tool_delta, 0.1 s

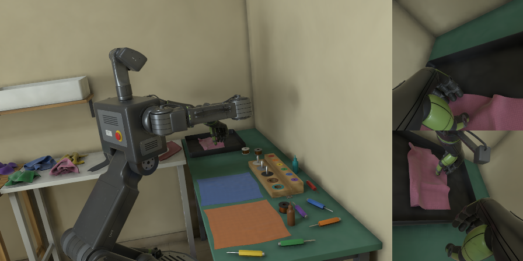R 45 571 1666, 2 100 0, 46 0 89, 30, tips 15 24 125, 21 69 125, 4 69 125, -12 70 121, -28 72 109. L 59 639 1898, 0 100 0, -79 0 -61, 29, tips 15 -25 124, 21 -68 126, 4 -69 125, -13 -69 122, -28 -71 109. Base. Camera 663, -4 29 96, 99 12 0

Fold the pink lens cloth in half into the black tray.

R500500500500500500501t500500499i500500499m500500500r500500500l500500500 L499500503500500500501t500500500i500500500m500500501r500499500l500500500 B500500500
